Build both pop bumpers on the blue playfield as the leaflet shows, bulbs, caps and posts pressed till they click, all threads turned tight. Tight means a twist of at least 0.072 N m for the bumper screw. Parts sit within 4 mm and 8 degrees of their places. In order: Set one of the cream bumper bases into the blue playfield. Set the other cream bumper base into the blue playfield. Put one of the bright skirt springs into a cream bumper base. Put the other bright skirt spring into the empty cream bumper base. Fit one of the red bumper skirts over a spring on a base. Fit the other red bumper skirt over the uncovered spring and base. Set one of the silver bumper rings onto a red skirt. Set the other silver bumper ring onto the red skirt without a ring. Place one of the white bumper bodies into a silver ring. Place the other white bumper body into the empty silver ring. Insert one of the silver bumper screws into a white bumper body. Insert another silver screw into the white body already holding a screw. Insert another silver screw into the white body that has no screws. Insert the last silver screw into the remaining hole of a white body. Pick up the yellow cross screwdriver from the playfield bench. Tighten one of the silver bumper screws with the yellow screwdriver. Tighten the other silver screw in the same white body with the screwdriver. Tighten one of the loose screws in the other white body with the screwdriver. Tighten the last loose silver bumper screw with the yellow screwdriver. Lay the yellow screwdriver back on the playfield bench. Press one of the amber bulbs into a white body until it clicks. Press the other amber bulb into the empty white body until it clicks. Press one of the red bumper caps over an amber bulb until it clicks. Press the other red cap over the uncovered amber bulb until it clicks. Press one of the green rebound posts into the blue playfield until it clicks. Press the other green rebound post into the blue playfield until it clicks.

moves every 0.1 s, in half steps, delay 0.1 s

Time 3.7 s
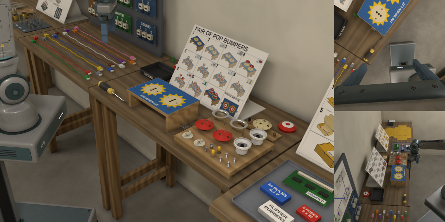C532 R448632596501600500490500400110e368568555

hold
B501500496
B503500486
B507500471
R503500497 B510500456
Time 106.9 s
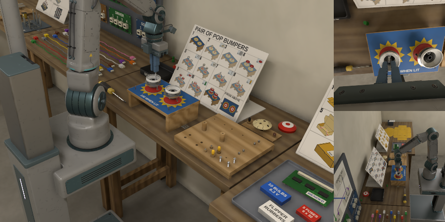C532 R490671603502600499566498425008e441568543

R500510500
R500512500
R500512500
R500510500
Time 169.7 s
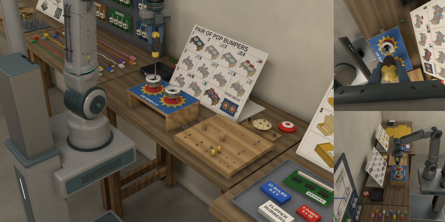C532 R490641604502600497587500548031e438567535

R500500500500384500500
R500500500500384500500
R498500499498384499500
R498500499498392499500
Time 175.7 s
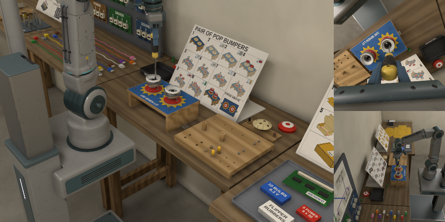C532 R490642604505600502478499598031e436567532

hold
R501506498497550500500
R501506498499598502500
R501506498499616502500
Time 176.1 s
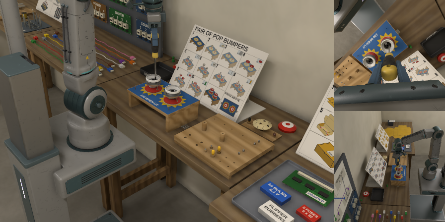C532 R490642604504600501502499600031e436567532

R501506498497618500500
R501506498499618502500
R503506497499618502500
R500506497499618502500
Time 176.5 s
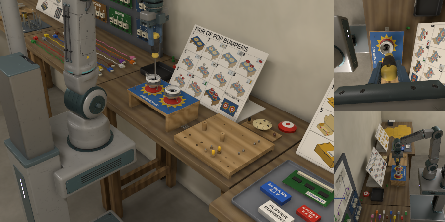C532 R490642604503600499570499571031e437567534

R500506497499618502500
R500506497499618502500
R500506497499618502500
R500506497499618502500
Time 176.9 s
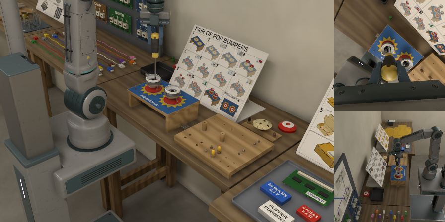C532 R490642603500600499598500482031e438567535

R500506497499620502500
R500506497500620503500
R500506497499618502500
R498506499499618502500
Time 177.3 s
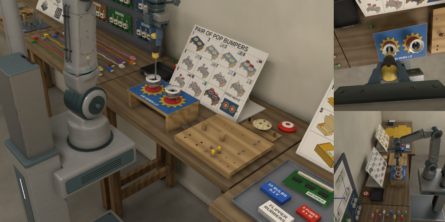C532 R490642603498600501549502413031e438567534

R498508499499614502500
R500500500500486500500
hold
R502500501
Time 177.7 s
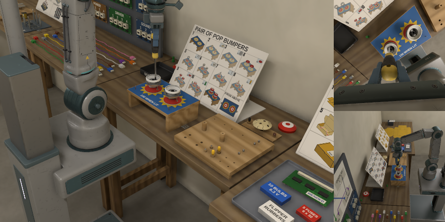C532 R490642603498600502523502403031e437567533

hold
hold
R500488500500498500500
R500476500500488500500
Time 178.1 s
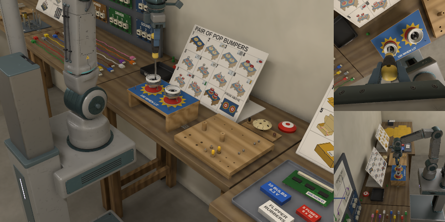C532 R490642603498600502526502403031e437567534

R498472499500452500500
R495486496498416499500
R495498496498398499500
R495500496497394500500
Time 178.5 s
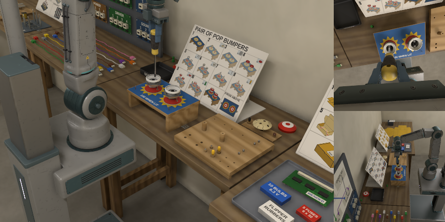C532 R490638603498600500565501424031e437567533

R494500495499394502500
R495500496500394500500
R495500496500394500500
R495500496498394499500
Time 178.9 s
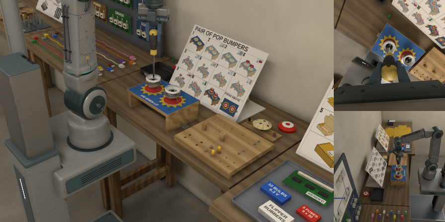C532 R489638602500600498600500493031e436567533

R494500498498394499500
R493498496500392500500
R494498495500392500500
R494500495500394500500
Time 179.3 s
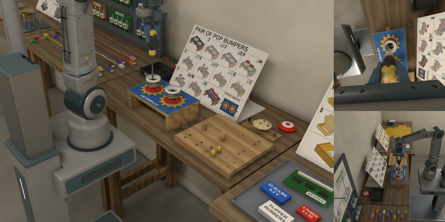C532 R487638601502600498574500567031e435567531

R494500498500394500500
R494500498501398498500
R495508496501416498500
R495514496500438500500
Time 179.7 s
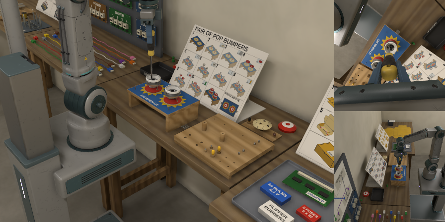C532 R486639600505600500507500600031e433567529

R497510500500466500500
R500502500500488500500
hold
R500500500
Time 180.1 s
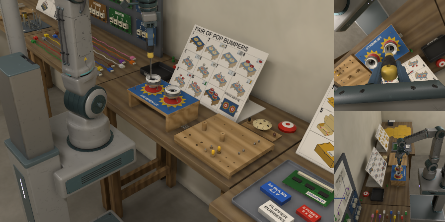C532 R485640600505600501485500599031e433567528

hold
R498502499500502500500
R500502497500504500500
R500506497500504500500
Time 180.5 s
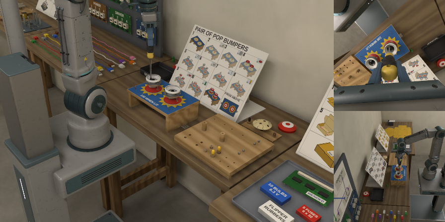C532 R485641600505600501486500599031e433567528

R500508500500512500500
R500508500500550500500
R502508501500590500500
R503508500500610500500
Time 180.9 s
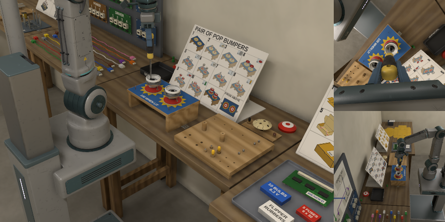C532 R485641600505600500512499599031e433567528

R503508500500614500500
R501508498500614500500
R501508498500614500500
R501508498500614500500
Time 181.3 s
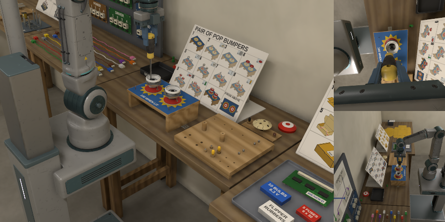C532 R485641600503600498582499557031e434567530

R501508498500614500500
R501508498499614502500
R501508498499614502500
R501508498500614500500
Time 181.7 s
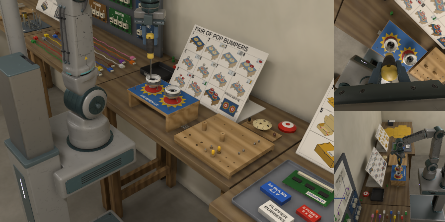C532 R486641600500600498597500477031e434567531

R500508497500614500500
R500508497502616501500
R500508500502616501500
R500508500499614502500
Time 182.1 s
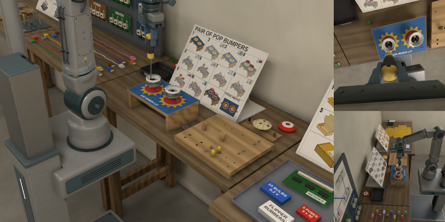C532 R486641599498600500546501411031e434567530

R499508502499614502500
R498508499500614500500
R498508499502614501500
R498508499502614501500
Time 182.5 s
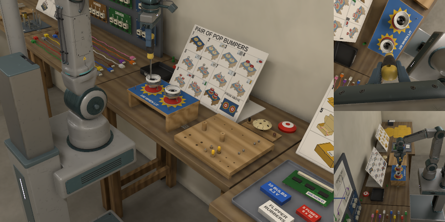C532 R485641599498600503464502407031e432567530

R499508502502614501500
R499508502500614500500
R499508502500606500500
R500502500502568501500
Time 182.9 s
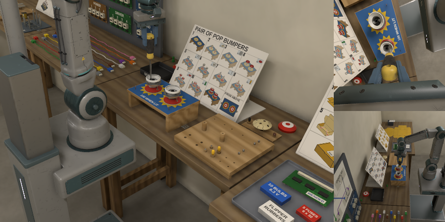C532 R485641599501600505411503455031e430567529

R500498500502518501500
R500496500500456500500
R500498500500408500500
R501500498499390502500
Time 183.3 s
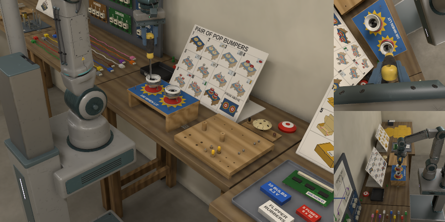C532 R485641599500600505408502460031e430567528

R503500500497386500500
R503498500498384499500
R500498500500384500500
R500500500500386500500
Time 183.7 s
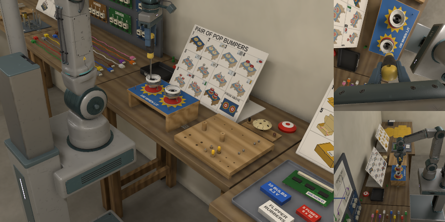C532 R486641599498600503471502404031e432567529

R502500501500386500500
R501500498498384499500
R501500498498384499500
R500500500500384500500
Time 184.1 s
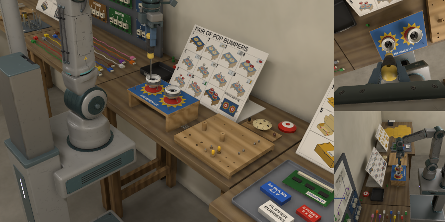C532 R486641599498600499554501416031e434567530

R500498503500384500500
R502498501498384499500
R500500500498386499500
R499500502500386500500
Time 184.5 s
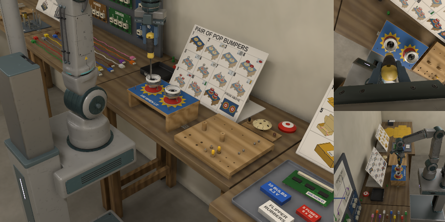C532 R486641600500600497599499487031e434567531

R500500500500384500500
R500500500498384499500
R500500500498384499500
R497500500500384500500
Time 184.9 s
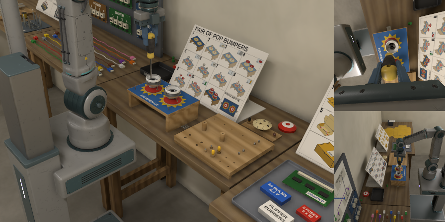C532 R486641600503600497574499567031e434567530

R498500499500384500500
R498498499500384500500
R500500500498392499500
R500506500498434499500
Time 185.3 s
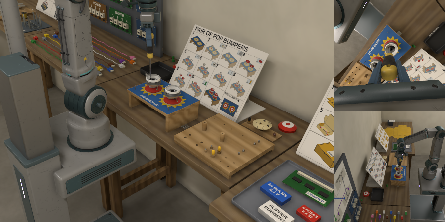C532 R485641600505600501497500600031e433567528

R500510500500476500500
hold
hold
hold
R500508500500550500500
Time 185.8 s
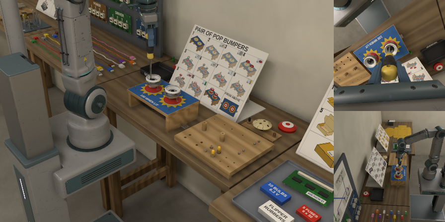C532 R485641600505600501477500597031e433567527

R502506501500598500500
R503506500499616502500
R503506500500618500500
R501506498500618500500
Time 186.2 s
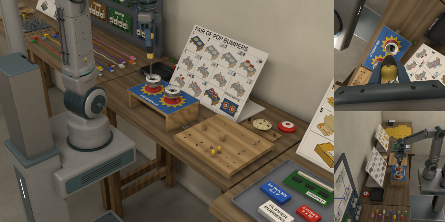C532 R485641600505600499532499595031e433567529

R501506498500618500500
R501506498500618500500
R501504498500618500500
R501504498500618500500
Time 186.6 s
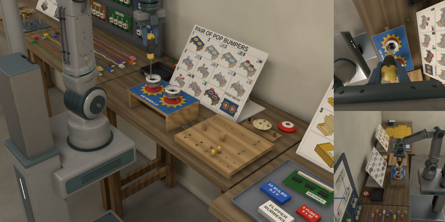C532 R486641600502600497593499537031e434567530

R501504498500618500500
R501504498502618501500
R500504497502618501500
R498504499500618500500
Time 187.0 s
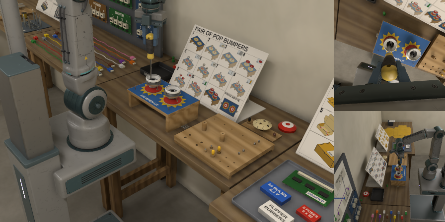C532 R486641599499600498588500452031e434567531

R498504499499618502500
R500504500502618501500
R498504499502618501500
R497504500500618500500
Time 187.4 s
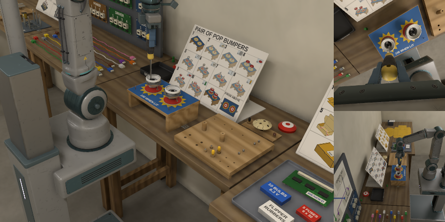C532 R486642599497600501520502402031e433567530

R499504502500618500500
R500504500502616501500
R500504500502616501500
R500504500502618501500
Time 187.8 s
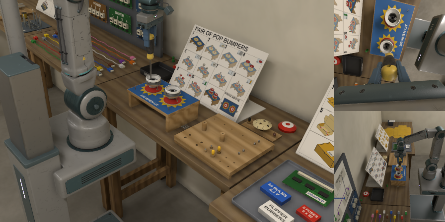C532 R485641599499600504438503421031e431567529

R499504502500610500500
R500500500500570500500
R500494500500518500500
R500492500500458500500
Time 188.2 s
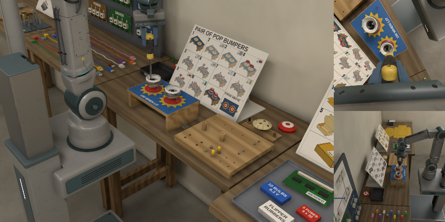C532 R485641599502600505402503482031e430567528

R501496498500410500500
R501500498499390502500
R500500500499386502500
R500498500498384499500
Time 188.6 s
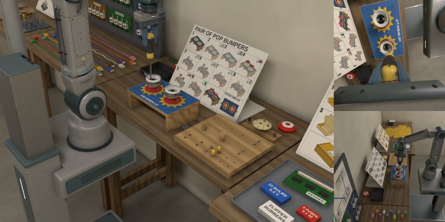C532 R485641599499600504425502434031e431567529

R500498500498384499500
R503500500500384500500
R503500500500384500500
R501500498500384500500
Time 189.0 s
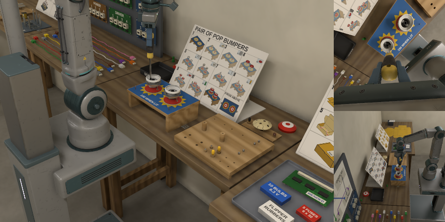C532 R485641599497600502503502400031e433567530

R500500500498384499500
R502500501498386499500
R500498503497386500500
R500498500499384502500
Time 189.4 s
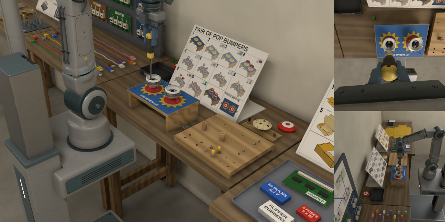C532 R486641599498600498578500437031e434567530

R500500500500384500500
R500500500500384500500
R499500502500384500500
R500500503500384500500
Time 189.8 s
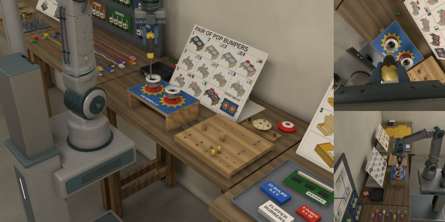C532 R486641600501600497598500519031e434567530

R500500500498386499500
R498498499498386499500
R498498499500384500500
R500500500500384500500
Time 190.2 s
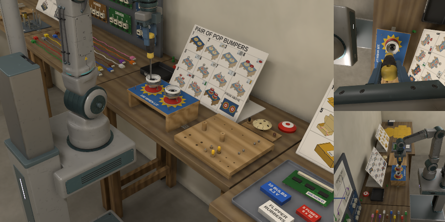C532 R485641600504600497558500581031e433567529

R500502500500392500500
R500506500500432500500
R500508500
R500506500
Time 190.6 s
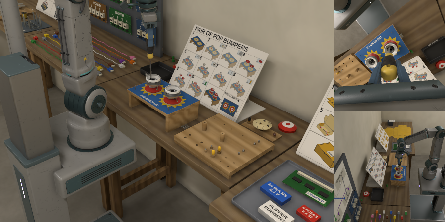C532 R485641600505600501479500598031e433567527

hold
hold
R500504500500548500500
R500504500500596500500
R501504498500616500500
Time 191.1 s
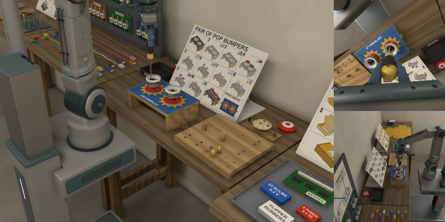C532 R485642600505600501491500600031e433567528

R503504500500618500500
R501504498500618500500
R501504498500618500500
R501504498500618500500
